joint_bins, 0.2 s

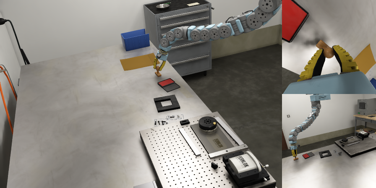R joints -27 22 -3 6 10 -23 65, 719 462 22, 16 35 -92, 53 76 38, 24. Torso joints 425. Base. Camera -1242 1345 1126, 80 -30 -52, -41 -90 -12

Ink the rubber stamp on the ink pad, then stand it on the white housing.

125 123 129 138 122 120 141 41 128 128 128 128
